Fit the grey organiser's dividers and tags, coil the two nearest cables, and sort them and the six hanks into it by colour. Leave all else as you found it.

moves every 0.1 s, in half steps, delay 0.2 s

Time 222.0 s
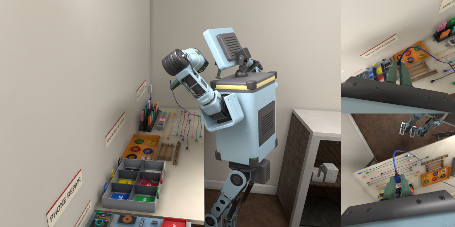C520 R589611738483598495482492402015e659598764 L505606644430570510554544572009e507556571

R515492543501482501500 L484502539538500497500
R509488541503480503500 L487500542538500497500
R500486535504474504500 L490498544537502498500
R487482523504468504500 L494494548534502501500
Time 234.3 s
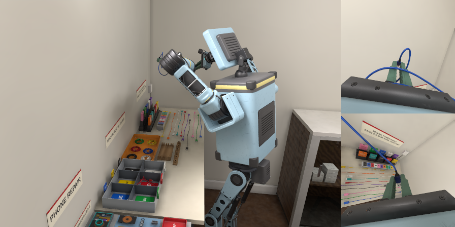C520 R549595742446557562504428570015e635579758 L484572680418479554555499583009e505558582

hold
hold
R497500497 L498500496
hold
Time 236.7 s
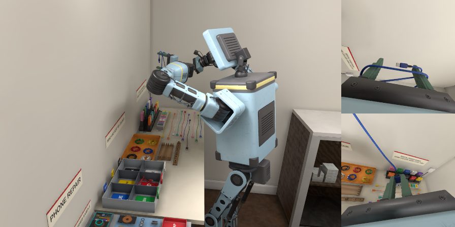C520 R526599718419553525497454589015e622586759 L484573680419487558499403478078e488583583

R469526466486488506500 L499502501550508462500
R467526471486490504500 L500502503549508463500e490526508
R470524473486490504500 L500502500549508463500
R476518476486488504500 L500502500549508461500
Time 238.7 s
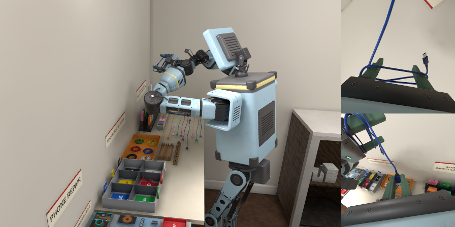C520 R510596695418547467463500593015e611597758 L483575681421497562454570445078e483612595

hold
hold
R501502501
hold
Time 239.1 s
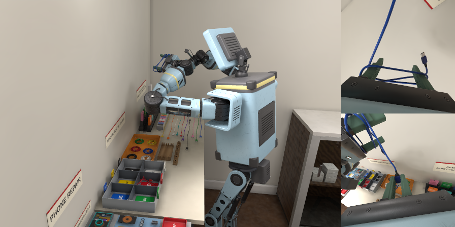C520 R510596695418547467463500593015e611598758 L483575681421497562455571446078e483613595

hold
hold
hold
hold
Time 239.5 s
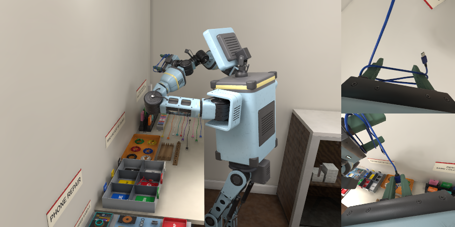C520 R510596695418546467463500593015e611598758 L483575681421497562454570445078e483613595

hold
hold
hold
hold
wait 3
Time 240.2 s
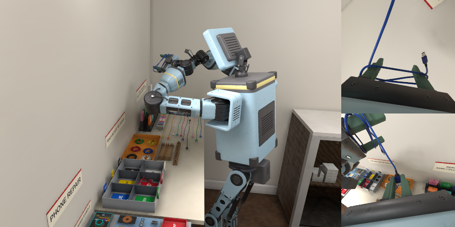C520 R510596695418546467463500593015e611598758 L483575681421497562454570445078e483612595

hold
hold
hold
hold
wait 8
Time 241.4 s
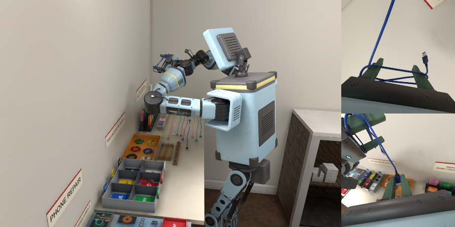C520 R510596695418546467463500593015e611598758 L483575681421497562454570445078e483612595

hold
hold
hold
hold
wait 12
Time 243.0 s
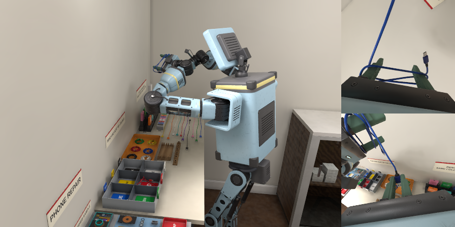C520 R510596695418546467463500593015e611598758 L483575681421497562454570445079e483612595

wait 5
R501500501500500500516
hold
R500500500
hold
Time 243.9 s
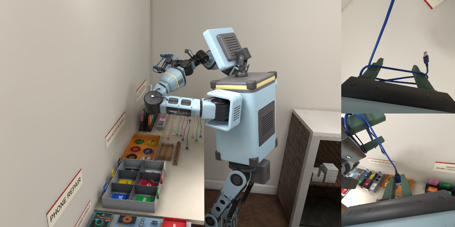C520 R510596695418547467463500593029e611598759 L483575681421497562454570445079e483612595

R503500503
R528498525
R558494549 L501500501
R575492563 L505508510500506497500
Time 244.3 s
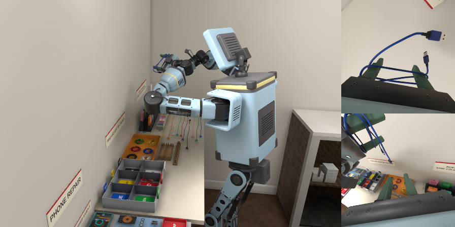C520 R511596696418547467463500593031e614598760 L483575681421497562455571446079e483613595

R575494563 L507520522500514494500
R552496544 L507550544496530486500
R524498521 L511574566493546481500e497548476
R506500505 L511588577490556478500
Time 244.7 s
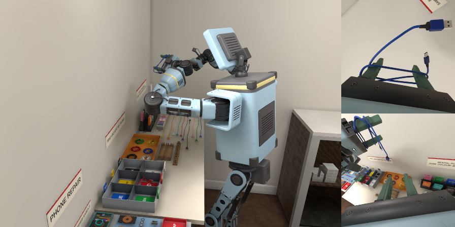C520 R526595709418546467463500593031e630602765 L484578684426500567453572449079e483617594

L514590580486558477500
R500498500499500499500 L517588577485556478500
R504502501496500499500e506494500 L516588566485554478500e504522487
R513508504486502495500 L501572511488540484500
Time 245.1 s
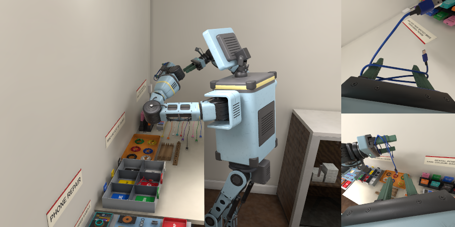C520 R528595710418547467463500593031e632602765 L487596700459516590448576462079e483627590

R522512506473506492500 L486548447492520488500
R524516506466506490500 L478526405495504493500
R526516504467506492500 L476510392498494496500e514492386
R526516507468506490500 L473506392500490497500e522484383
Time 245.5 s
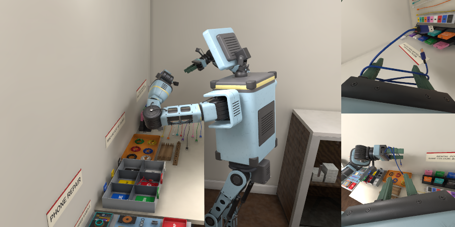C520 R531597711419545463466515593031e637605766 L486610698483527595449580468079e484629575

R525514509468504487500 L473506392500490497500
R525514509468504487500 L473506392500490497500
R523514507468504487500 L473504392500490497500
R526516507470504486500 L474504391501490496500
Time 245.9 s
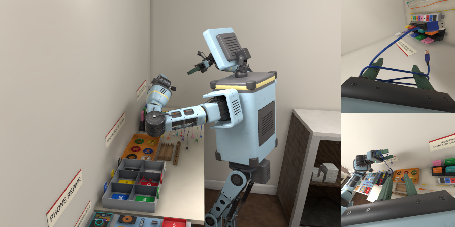C520 R536600712421541455471539587031e644610767 L480611675477527594452581465079e490625549

R526516507468502485500 L473504390501490496500
R525516509468502485500 L472504391500490497500
R525516509468502485500 L473504392500490497500
R526516507469502483500 L474506391500490497500e604436421
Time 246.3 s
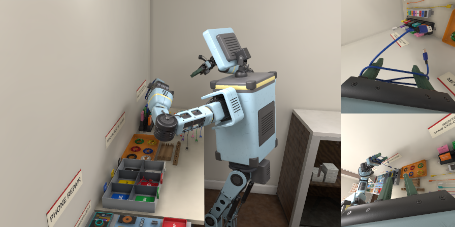C520 R542603714424538448479562576031e651614767 L475612651471527592458582462079e507614525

R524516506469502483500 L474506391500490497500
R523514507471502482500 L472502391501488499500
R523514507471502482500e528504496 L473504392501490499500
R525516509471502482500 L474504391501490496500
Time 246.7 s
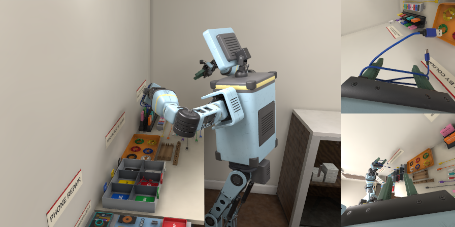C520 R547606715427534441489580559031e657617766 L469613628464527589462583459079e528603510

R526516507471500479500 L474506391501490496500
R526514507471500479500 L474506391500490497500
R525516509471500479500 L473506392500490497500e553538483
R523516507472500477500 L473504392500490497500
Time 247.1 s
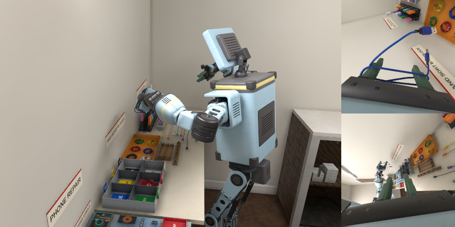C520 R553609717431531434502591541031e663618765 L463614604457527586468584457079e544609504

R523516507472498477500 L473504392501490499500
R525514509472498477500 L474506391501490499500
R526516507473498476500 L474506391501490496500
R526516507475498474500 L473504392501488496500e515518498
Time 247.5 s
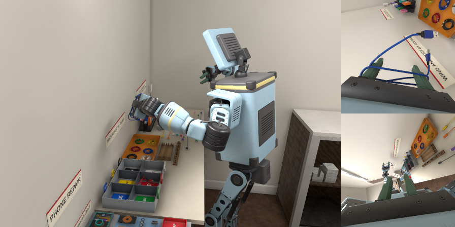C520 R558613719436527428518596520031e667620763 L457615581451527583472585456079e552616502

R524516506475498474500 L472506391500488497500
R523516507472500472500 L473512392501488496500
R523520507469500466500 L475518394503488494500
R522520506468502461500 L478528399504488493500
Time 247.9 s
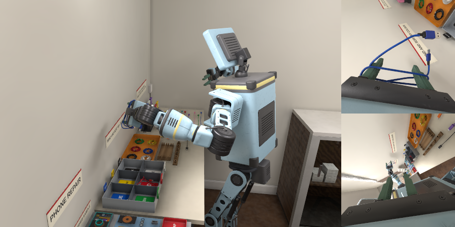C520 R563616720442523422535593501031e671620762 L451616557445528579478586455079e555619501

R520522505465504455500 L480540409504490490500
R514520505465506452500 L485554427505490486500e493514502
R510520504466506451500 L490562445506490484500
R506518503468508449500 L497568462506492484500
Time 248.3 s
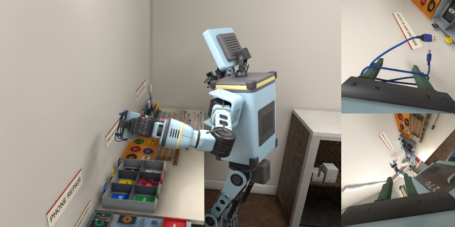C520 R568620721446520418562576478031e673620761 L446623536441529575487589456079e554621502

R504518501468510449500 L502574477506492484500
R503518500468512449500e504492498 L503578484506492481500
R500518500468512449500 L502580486506494481500
R500514500475510459500 L502582489506494481500
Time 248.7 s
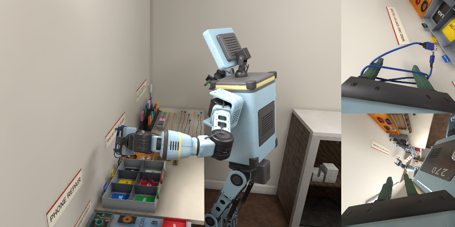C520 R569624722448519417582540459031e674620761 L446638529440532573501592460079e555623502

R499512499483506471500 L502584491505494483500
R500506500492504485500 L501578493504494487500e493522505
R500502500497502494500 L500572494502496489500e488524505
L500568494502496489500
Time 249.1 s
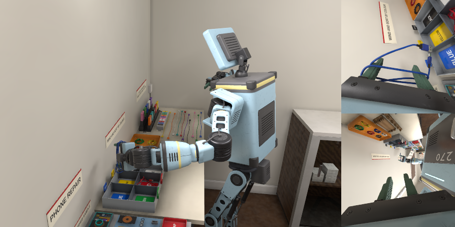C520 R569627722448519416586509449031e674620761 L446656527441537572515592465078e553627502

L498562496501496490500
L500542497
L500516500500498497500
hold
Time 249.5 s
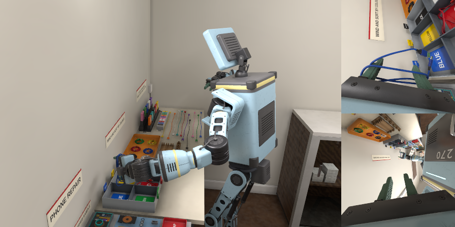C520 R569627722448519417585508449031e674620761 L446670526442540571522592467078e551630503

hold
hold
hold
hold
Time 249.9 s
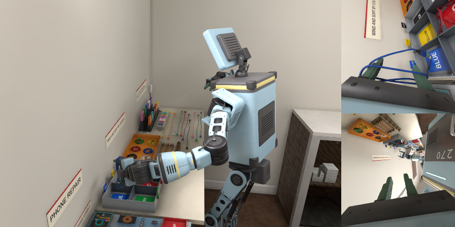C520 R569627722448519417585508449031e674620761 L446671526442540571523591467078e551630503

L501500501
hold
hold
hold
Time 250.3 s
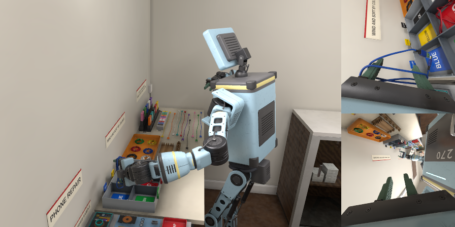C520 R569627722448519417585508449031e674620761 L446671526442540571523591467078e551630503

L486510509497500497500
L473524518495500493500
L477540517492500488500
L489552509489498485500
